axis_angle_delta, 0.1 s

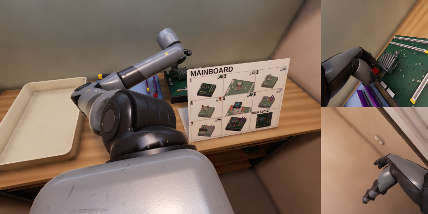R 513 -296 405, 79 61 -4, 61 -79 8, 96, tips 17 -13 122, 29 106 123, 6 107 125, -18 107 121. L 260 714 120, 0 0 -100, -41 -91 0, 30, tips 17 -24 124, 26 -70 125, 6 -70 125, -13 -41 66. Head 79 49. Camera 64 76 578, 13 64 -75, 98 -19 0

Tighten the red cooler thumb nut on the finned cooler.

right position: 0.0 0.0 0.0
left position: 0.1 0.0 0.0; rotation: 0.00 0.00 1.00 29.0; gripper: 3.0; thumb: 0.0 0.0 0.0; index: 0.0 0.0 0.0; middle: 0.0 0.0 0.0; ring: 0.0 0.0 0.0
head: -0.2 0.0
